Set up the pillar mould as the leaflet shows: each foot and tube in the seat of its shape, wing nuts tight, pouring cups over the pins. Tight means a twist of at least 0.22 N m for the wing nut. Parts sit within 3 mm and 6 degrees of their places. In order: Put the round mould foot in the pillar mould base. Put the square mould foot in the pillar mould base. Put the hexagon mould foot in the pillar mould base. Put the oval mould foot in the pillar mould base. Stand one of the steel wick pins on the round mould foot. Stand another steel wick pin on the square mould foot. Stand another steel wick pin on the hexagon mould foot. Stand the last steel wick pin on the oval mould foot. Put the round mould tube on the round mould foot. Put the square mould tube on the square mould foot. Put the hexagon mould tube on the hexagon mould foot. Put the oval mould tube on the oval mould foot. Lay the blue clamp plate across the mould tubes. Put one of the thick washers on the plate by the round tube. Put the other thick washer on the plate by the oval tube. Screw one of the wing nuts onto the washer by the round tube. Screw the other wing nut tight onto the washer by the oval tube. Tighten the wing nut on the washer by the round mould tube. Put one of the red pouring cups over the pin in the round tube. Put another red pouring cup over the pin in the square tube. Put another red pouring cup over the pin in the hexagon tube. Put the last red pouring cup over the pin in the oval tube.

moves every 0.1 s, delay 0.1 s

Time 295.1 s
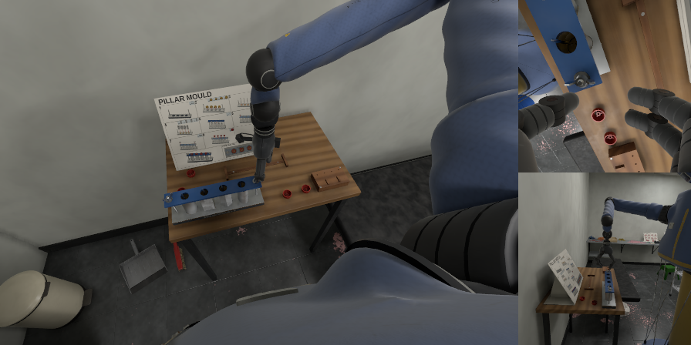C554 R504657370499600500522500598050t500462664i515533661m485533661e599523385 E478553

R495485494500526500500i500490499m500490499
R494490492500532500500i500489500m500489500e497496500
R494495492500535500500t500503499i500495500m500495500
R494498492499536500500t500506500i500496500m500496500
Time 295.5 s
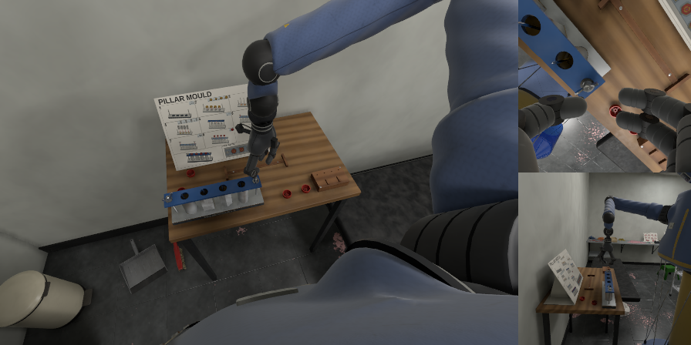C554 R502652368500600501563500578032t500469659i515522660m485522660e598521385 E478553

R494500492499537500500t500507500
R494501492500537500500e494504503
R493501492500536500500t500504500e494503503
R493502492500534500500t500500499i500499499m500498499e495506503
